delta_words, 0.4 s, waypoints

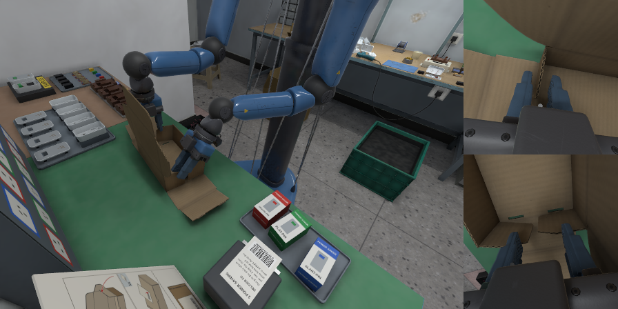R -260 461 617, -2 100 -1, -78 -2 -63, 54. L -129 480 438, -53 73 -43, -63 0 78, 24. Base. Camera 542, 4 67 74, 100 -6 0

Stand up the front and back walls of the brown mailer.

R right 5 down 13 away 6 tipaway 1 tipright 1 L right 5 up 30 near 5 tipaway 0 close 24 B500500500
